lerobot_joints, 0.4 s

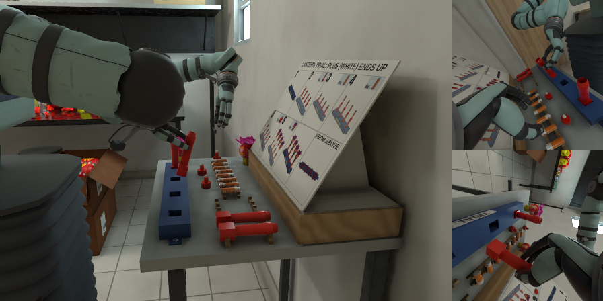R joints 82 21 -87 116 36 -88 45, 420 116 907, 80 -8 -60, 6 100 -6, 17, tips 12 23 104, 18 53 106, 3 54 105. L joints 57 54 -29 72 143 -117 -16, 521 271 933, -24 -3 -97, -12 99 0, 39, tips 13 -14 104, 18 -66 105, 3 -66 105. Torso joints 229. Base. Camera 405 -629 1107, 14 95 -28, 99 -15 0
{"right_j1.pos": 82.4, "right_j2.pos": 20.8, "right_j3.pos": -86.8, "right_j4.pos": 116.2, "right_j5.pos": 35.9, "right_j6.pos": -87.6, "right_j7.pos": 45.2, "right_grip.pos": 21, "right_thumb_x.pos": 12.3, "right_thumb_y.pos": 23.4, "right_thumb_z.pos": 104.2, "right_index_x.pos": 18.2, "right_index_y.pos": 52.6, "right_index_z.pos": 105.5, "right_middle_x.pos": 3.0, "right_middle_y.pos": 53.7, "right_middle_z.pos": 105.1, "left_j1.pos": 57.0, "left_j2.pos": 53.8, "left_j3.pos": -29.1, "left_j4.pos": 71.5, "left_j5.pos": 142.6, "left_j6.pos": -116.8, "left_j7.pos": -16.0, "left_grip.pos": 49, "left_thumb_x.pos": 13.0, "left_thumb_y.pos": -13.8, "left_thumb_z.pos": 104.0, "left_index_x.pos": 17.8, "left_index_y.pos": -65.5, "left_index_z.pos": 105.1, "left_middle_x.pos": 3.4, "left_middle_y.pos": -65.7, "left_middle_z.pos": 104.8, "t1.pos": 228.9, "forward.pos": 0.0, "left.pos": 0.0, "turn_left.pos": 0.0}

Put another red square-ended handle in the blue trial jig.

{"right_j1.pos": 77.3, "right_j2.pos": 9.9, "right_j3.pos": -97.5, "right_j4.pos": 111.9, "right_j5.pos": 12.9, "right_j6.pos": -101.6, "right_j7.pos": 50.6, "right_grip.pos": 3, "right_thumb_x.pos": 13.8, "right_thumb_y.pos": 30.5, "right_thumb_z.pos": 102.2, "right_index_x.pos": 17.9, "right_index_y.pos": 47.7, "right_index_z.pos": 104.2, "right_middle_x.pos": 3.1, "right_middle_y.pos": 50.9, "right_middle_z.pos": 104.2, "left_j1.pos": 57.0, "left_j2.pos": 53.6, "left_j3.pos": -29.2, "left_j4.pos": 71.4, "left_j5.pos": 142.5, "left_j6.pos": -116.8, "left_j7.pos": -16.0, "left_grip.pos": 49, "left_thumb_x.pos": 12.3, "left_thumb_y.pos": -13.0, "left_thumb_z.pos": 103.9, "left_index_x.pos": 17.7, "left_index_y.pos": -66.0, "left_index_z.pos": 105.1, "left_middle_x.pos": 3.4, "left_middle_y.pos": -65.9, "left_middle_z.pos": 104.8, "t1.pos": 229.3, "forward.pos": 0.0, "left.pos": -0.1, "turn_left.pos": 0.0}
